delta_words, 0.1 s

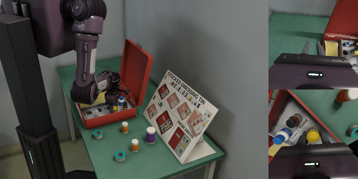R -117 817 1149, 0 100 -1, -31 0 -95, 48. L -276 605 1479, 65 71 28, 40 0 -92, 24. Base. Camera 868, 0 51 86, 100 0 0

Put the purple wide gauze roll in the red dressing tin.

R up 6 tipaway 0 B500500500
